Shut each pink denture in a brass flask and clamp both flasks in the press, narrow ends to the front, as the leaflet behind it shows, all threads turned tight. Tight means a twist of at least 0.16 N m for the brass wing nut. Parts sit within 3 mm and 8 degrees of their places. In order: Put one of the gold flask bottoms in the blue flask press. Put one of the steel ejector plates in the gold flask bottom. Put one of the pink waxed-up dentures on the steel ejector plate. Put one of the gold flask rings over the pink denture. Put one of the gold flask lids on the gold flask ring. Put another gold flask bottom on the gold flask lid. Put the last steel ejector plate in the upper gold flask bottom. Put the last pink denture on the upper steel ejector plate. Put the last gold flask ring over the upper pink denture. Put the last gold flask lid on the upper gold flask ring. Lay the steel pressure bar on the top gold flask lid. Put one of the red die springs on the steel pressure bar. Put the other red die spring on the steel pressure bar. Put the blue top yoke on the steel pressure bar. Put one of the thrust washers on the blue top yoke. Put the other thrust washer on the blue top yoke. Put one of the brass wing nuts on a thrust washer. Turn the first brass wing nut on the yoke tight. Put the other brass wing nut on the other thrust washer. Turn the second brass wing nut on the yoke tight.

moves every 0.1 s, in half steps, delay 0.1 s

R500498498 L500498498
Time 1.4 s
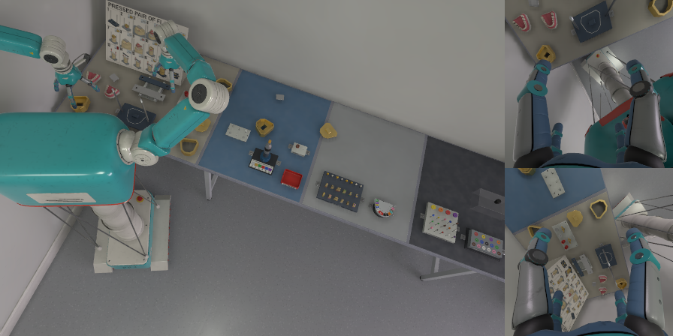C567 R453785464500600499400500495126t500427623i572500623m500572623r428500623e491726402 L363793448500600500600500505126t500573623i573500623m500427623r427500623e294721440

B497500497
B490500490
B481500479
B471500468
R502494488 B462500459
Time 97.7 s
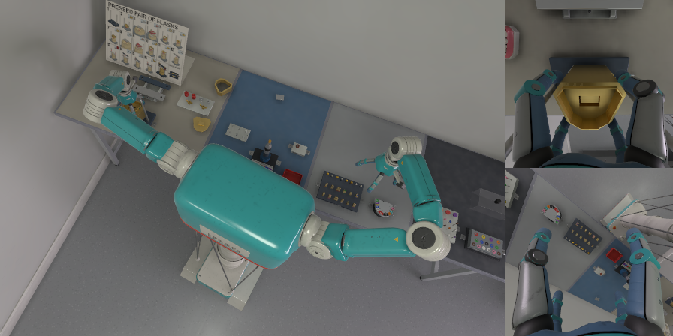C567 R641785369500600499412500547126t500427623i572500623m500572623r428500623e641726297 L393866476499600500591501542092t500557624i555500623m500451623r450500624e396772417

Lt500503500i505500500
Lt500499500
hold
hold
L500496500
L500490500
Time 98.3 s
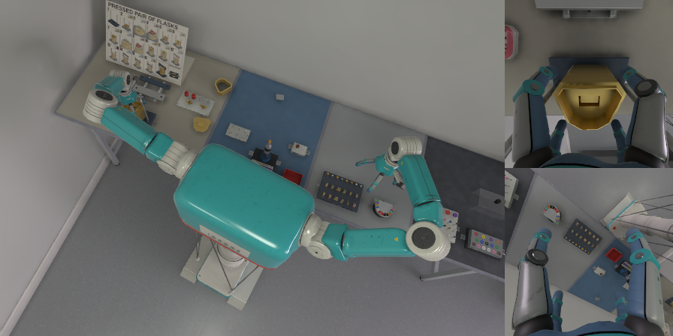C567 R641785369500600499412500547126t500427623i572500623m500572623r428500623e641726297 L393867476499600500591501542112t500563623i563500623m500438623r438500624e396772417

L500478500
L500458498
L498436498
L498410498500500498500
L498390500
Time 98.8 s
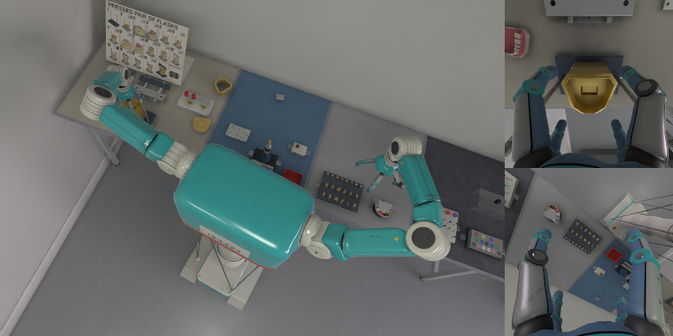C567 R641785369500600499412500547126t500427623i572500623m500572623r428500623e641726297 L393856476499600500591501542112t500563623i563500623m500438623r438500624e396766416

L500390500
L500404500
L498428500
L498450500
L500474500
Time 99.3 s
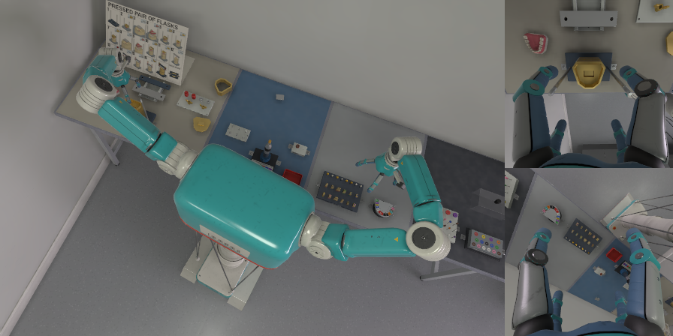C567 R641785369500600499412500547126t500427623i572500623m500572623r428500623e641726297 L393832476500600500591500542112t500563623i563500623m500438623r438500624e401747413

L500490500
hold
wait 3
L498500500
hold
hold
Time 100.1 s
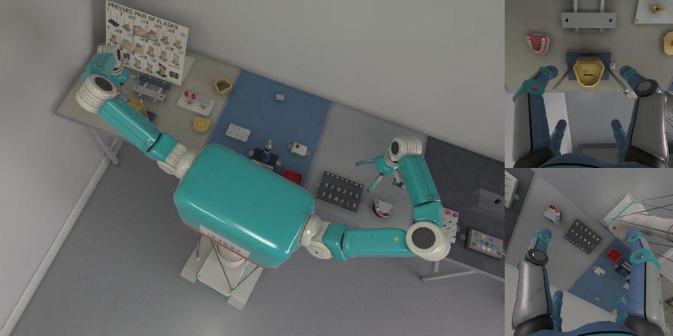C567 R641785369500600499412500547126t500427623i572500623m500572623r428500623e641726297 L393830477500600500591500542112t500563623i563500623m500438623r438500624e401746412

hold
R502498498 L500498498 B500501498
B499501490
L500498498 B498501478
L502498498 B498501466
R498498496 L502498500 B498500458
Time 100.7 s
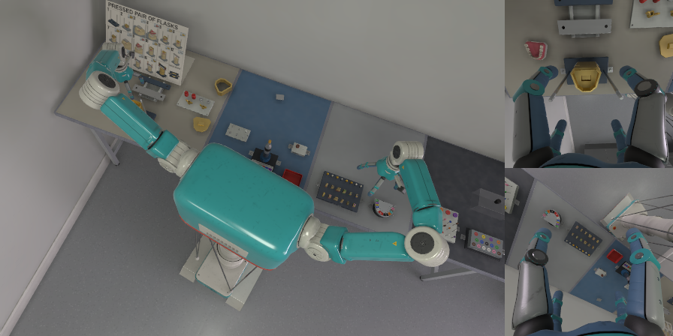C567 R642785364500600499414500551126t500427623i572500623m500572623r428500623e640726293 L398830481500600500592500538112t500563623i563500623m500438623r438500624e403746415

B497499448
R502498500 L502498502 B496499439
B496498432
L500498500 B496496427
R500498498 B496495422
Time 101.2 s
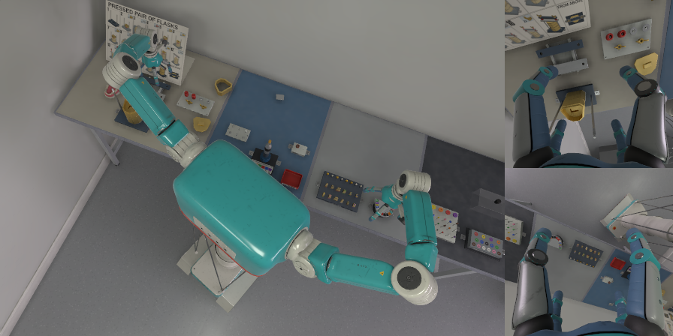C567 R642785337500600499426500567126t500427623i572500623m500572623r428500623e627726271 L428830502500600500598500519112t500563623i563500623m500438623r438500624e418746436

R502500498 B496494416
B496493414
L500498500 B496491417
B495489420
B496488422
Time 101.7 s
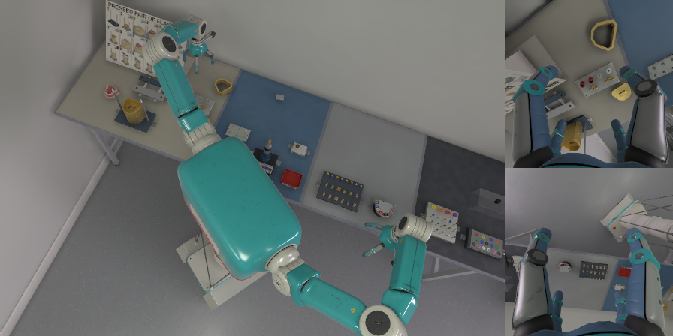C567 R636785304500600499447500585126t500427623i572500623m500572623r428500623e603726243 L475830521500600500600500491112t500563623i563500623m500438623r438500624e446746460

B497486424
B498485433
L500498498 B498484444
B498483455
R500496502 B498482468
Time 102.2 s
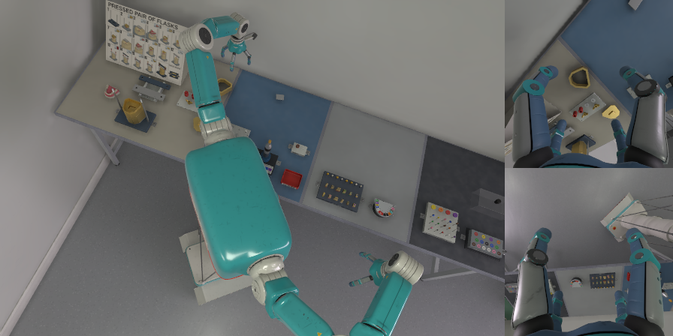C567 R624785278499600500467500594126t500427623i572500623m500572623r428500623e577726226 L516830526500600500595500469112t500563623i563500623m500438623r438500624e475746473

L498498502 B499481479
L498498500
L498498500
R498498502
hold
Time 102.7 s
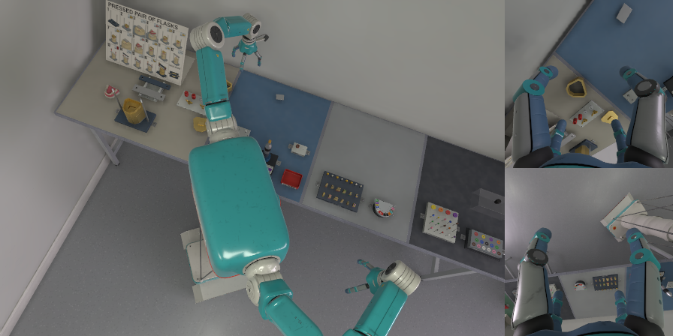C567 R621785274499600500472500596126t500427623i572500623m500572623r428500623e570726223 L525830526500600500593500464112t500563623i563500623m500438623r438500624e484746476

hold
hold
L526496494t500494500i495500500m500505500r504500500 B500500500
L554496484500498500500t500487500i488500500m500512500r511500500
L586496477498496500500t500488500i488500500m500512500
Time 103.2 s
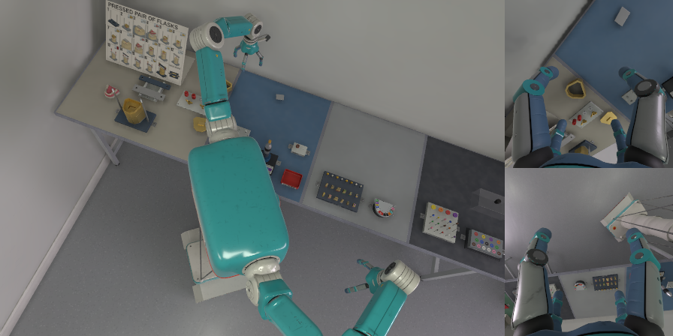C567 R621785274500600500472500596126t500427623i572500623m500572623r428500623e570726224 L529830526500600500593500464106t500559623i560500623m500440623r439500624e485747476

L610494471498492500500i488500500m500512500r511500500
L622494469500488500500t500496500i488500500m500512500r511500500
L624496469500488500500t500497500i488500500m500512500r511500500
L622510469500486502500t500495500i488500500m500512500r511500500
L608532471502484502500t500493500i495500500m500505500r510500500
